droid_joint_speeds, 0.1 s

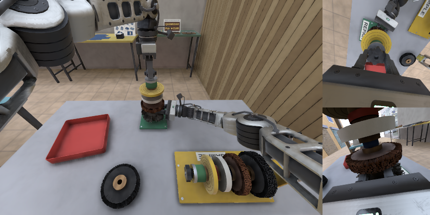R joints 64 12 -103 37 21 57 -127, 578 43 104, 18 98 0, 98 -18 0, 30. L joints 112 -3 -118 35 -55 93 129, 578 47 305, 0 0 -100, -99 -11 0, 46. Torso joints 351. Base. Head 0 42. Camera 124 0 511, 75 0 -67, 0 -100 0

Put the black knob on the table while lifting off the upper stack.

[0.00, 0.00, 0.00, -0.01, 0.00, 0.01, 0.00, 1.00, 0.02, -0.05, -0.10, -0.07, 0.11, 0.01, 1.44, 0.63, 0.000, 0.000, 0.000, 0.00, 0.00, 0.00]
